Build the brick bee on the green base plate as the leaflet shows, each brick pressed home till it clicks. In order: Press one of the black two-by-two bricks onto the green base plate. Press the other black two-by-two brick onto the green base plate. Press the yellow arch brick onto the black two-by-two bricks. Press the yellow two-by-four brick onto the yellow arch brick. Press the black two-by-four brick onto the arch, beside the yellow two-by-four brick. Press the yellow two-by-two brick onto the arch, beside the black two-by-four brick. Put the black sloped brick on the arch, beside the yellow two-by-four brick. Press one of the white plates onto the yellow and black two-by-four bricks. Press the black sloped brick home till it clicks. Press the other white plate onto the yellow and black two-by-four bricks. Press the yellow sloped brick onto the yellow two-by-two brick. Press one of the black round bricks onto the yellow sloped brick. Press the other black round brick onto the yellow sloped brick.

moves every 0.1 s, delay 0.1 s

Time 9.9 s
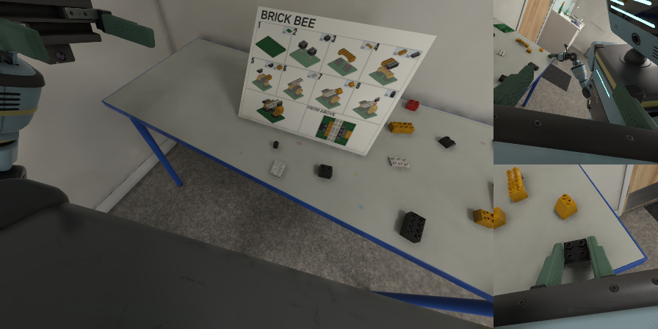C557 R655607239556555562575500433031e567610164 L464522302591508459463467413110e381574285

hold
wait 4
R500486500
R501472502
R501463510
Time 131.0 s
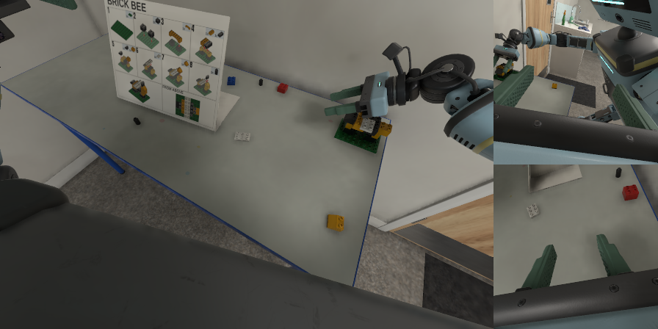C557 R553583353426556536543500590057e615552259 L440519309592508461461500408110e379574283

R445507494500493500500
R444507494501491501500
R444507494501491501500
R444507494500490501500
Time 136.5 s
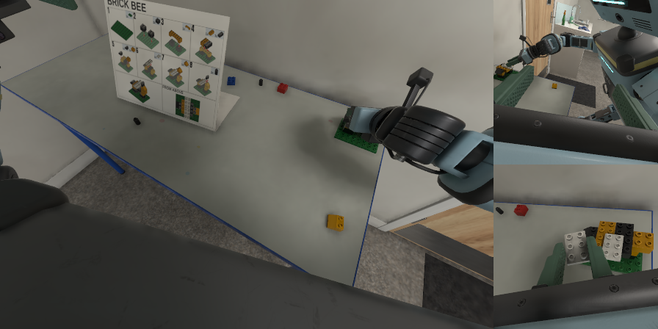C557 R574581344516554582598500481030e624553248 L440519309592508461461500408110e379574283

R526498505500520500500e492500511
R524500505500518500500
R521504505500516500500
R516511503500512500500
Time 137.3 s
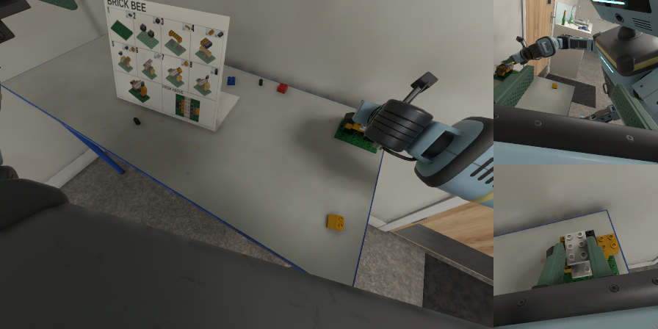C557 R587586346542554573587500450030e619556253 L440519309592508461461500408110e379574283

R499500500
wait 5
R504502508
R509504516
R511505518
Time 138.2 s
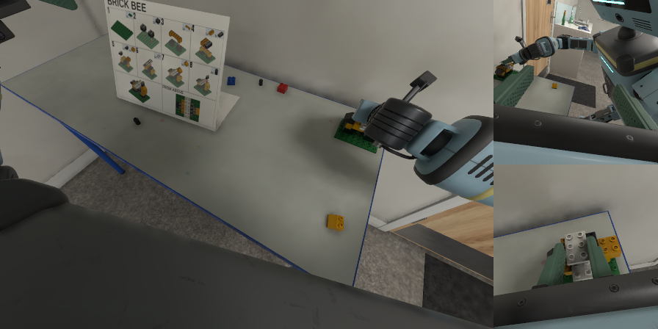C557 R589586350542554573587500450030e618556254 L440519309592508461461500408110e379574283

R510504516
R507504510
R503504505
R500505501
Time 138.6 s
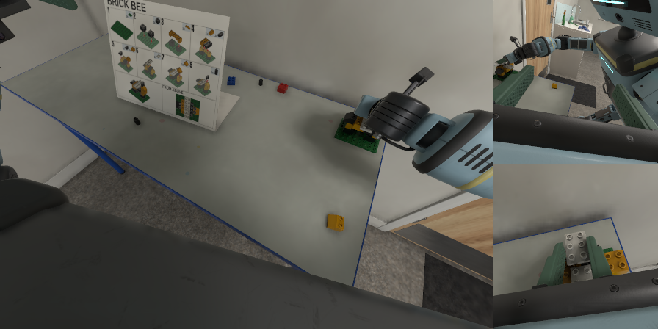C557 R592588355542554573587500450030e617557255 L440519309592508461461500408110e379574283

R499505499
hold
hold
hold
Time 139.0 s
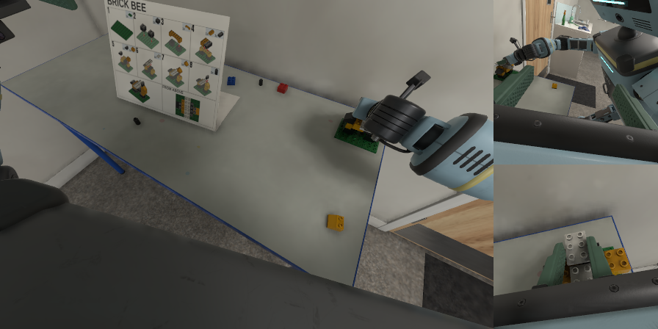C557 R591589354542554573587500450030e617558255 L440519309592508461461500408110e379574283

hold
R501500499
R501500499500501501500e501496500
R500502499
R500503500500500500500
R499504500
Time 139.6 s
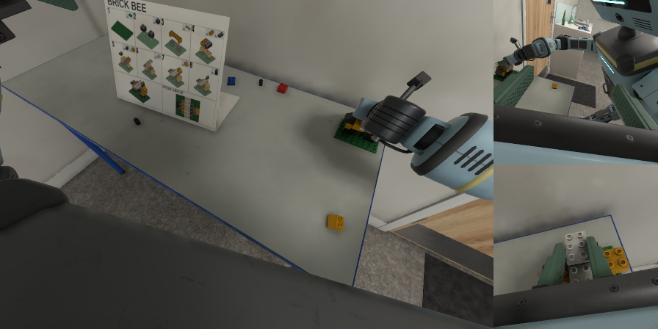C557 R592590354542555572586501449030e617557255 L440519309592508461461500408110e379575283

R499503500
R500502500
R501502500499500500500
R501502499
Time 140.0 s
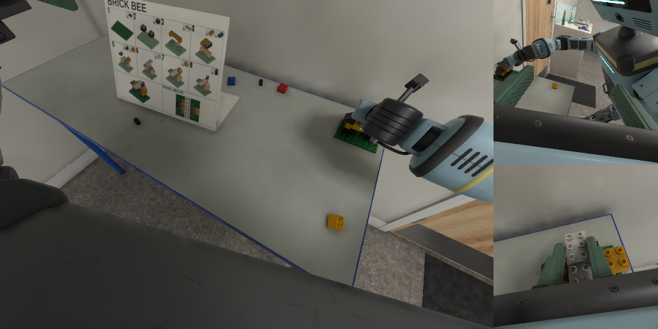C557 R592591354542554573586500450030e617558255 L440519309592508461461500408110e379575283

R500503498
R500507498499500501500
R500511499498500501500
R500514498497500501500
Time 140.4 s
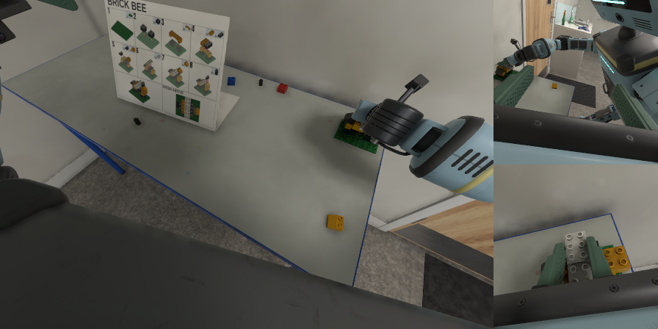C557 R592592354542555573586501450030e617558255 L440519309592508461461500408110e379575283

R500514498496500501500
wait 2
R500508499498500501500
R500503500499500500500
R500502500500500500500
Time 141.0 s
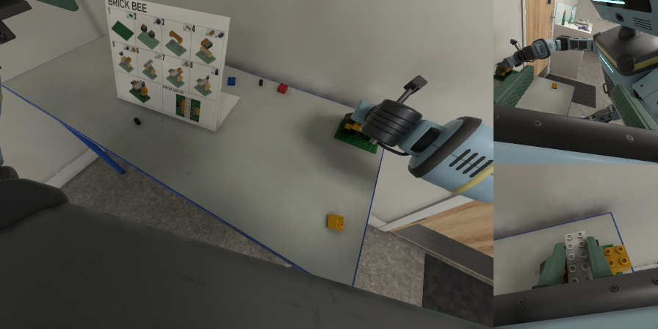C557 R592592354542555572586500450030e617558255 L440519309592508461461500408110e379575283

hold
hold
R500502500499500500527
hold
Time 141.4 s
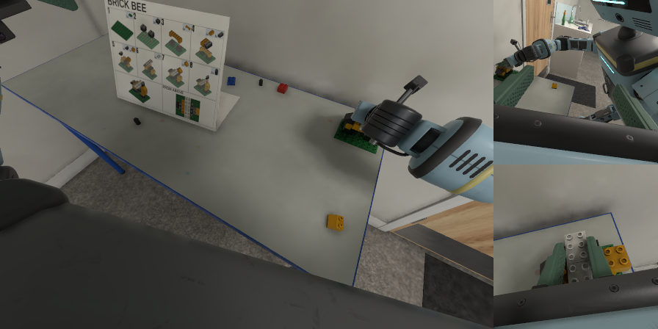C557 R592592354542555573586500450030e617558254 L440519309592508461461500408110e379575283

hold
hold
hold
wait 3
R500497500
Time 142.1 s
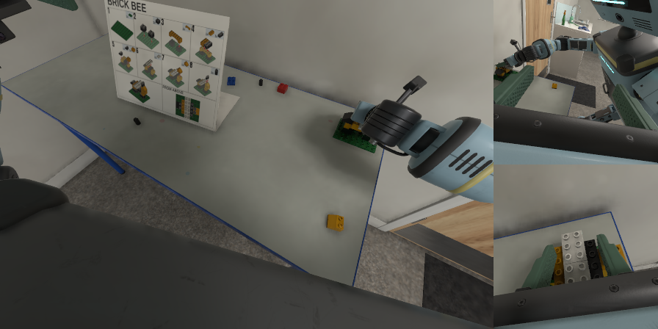C557 R592592354542555572586500450057e617558254 L440519309592508461461500408110e379575283

R500486500
R500474500500498500500
R497474497500492500500
R493481495500486500500
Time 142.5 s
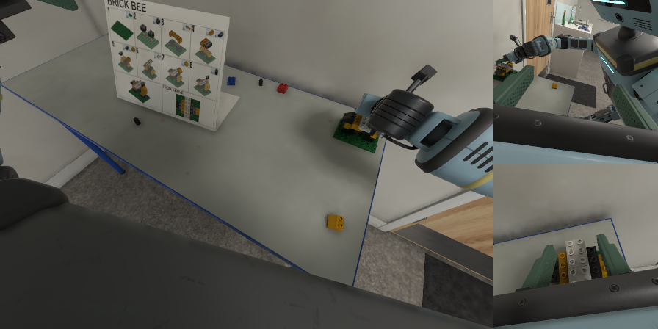C557 R591584353538555574589500454057e619555253 L440519309592508461461500408110e379575283

R491491493500483500500e517491482
R490499492500481501500e517494479
R490503491500480501500e516496478
R490502491500481500500e514496479
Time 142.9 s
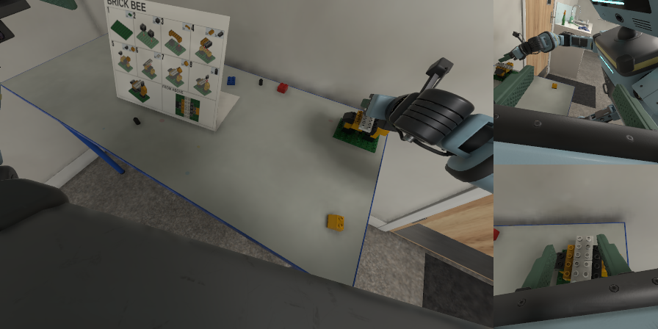C557 R587582350517555582598501480057e626552245 L440519309592508461461500408110e379574283

R490502491500481500500e512495481
R490503491500480500500e511493482
R490503491500480500500
R490503490500481500500
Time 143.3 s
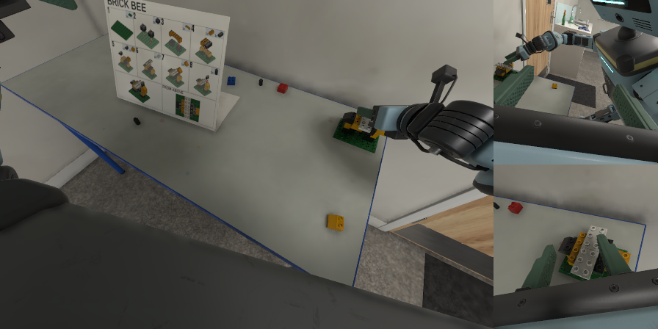C557 R582583346493555583600500509057e631549237 L440519309592508461461500408110e379574283

R490503489500481500500
R489503488500480500500
R489503485500480500500
R488503483500481500500
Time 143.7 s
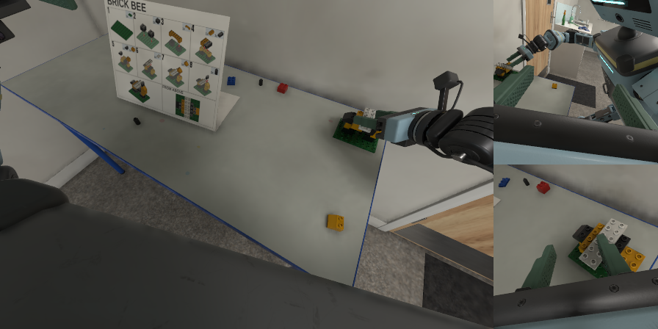C557 R578584340469555578593500537057e634546232 L440519309592508461461500408110e379574283

R487503480500481500500
R486503477500480500500
R485504473500480500500
R483504468500480500500
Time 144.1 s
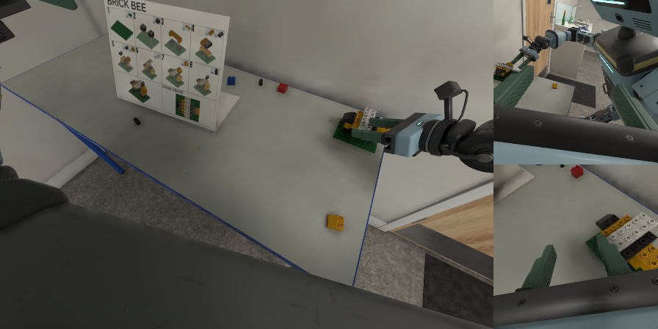C557 R573585332451554568581500559057e635543228 L440519309592508461461500408110e379574283

R481504462499480500500
R479504456500480500500e505504481
R478505451500481500500e505502479
R477505447500482500500e505502476
